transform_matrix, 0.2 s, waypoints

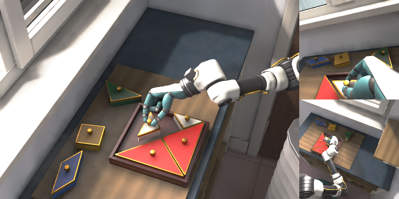R 480 -316 107, 54 51 -67, 68 -73 -2, 3, tips 15 35 124, 16 60 125, 6 45 63, -10 42 56, -22 42 51. Base. Camera 678 507 1084, -16 -67 -72, -97 23 0
matrix: 0.497 0.681 0.538 0.480 0.447 -0.732 0.514 -0.316 0.744 -0.015 -0.668 0.107; gripper: 0.003; thumb: 0.015 0.035 0.124; index: 0.016 0.060 0.125; middle: 0.006 0.045 0.063; ring: -0.010 0.042 0.056; little: -0.022 0.042 0.051
base: 0.000 0.000 0.000

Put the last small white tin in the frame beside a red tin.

matrix: 0.501 0.687 0.526 0.480 0.455 -0.726 0.515 -0.316 0.736 -0.019 -0.677 0.103; gripper: 0.000; thumb: 0.016 0.048 0.120; index: 0.017 0.047 0.121; ring: -0.010 0.041 0.056; little: -0.021 0.042 0.051
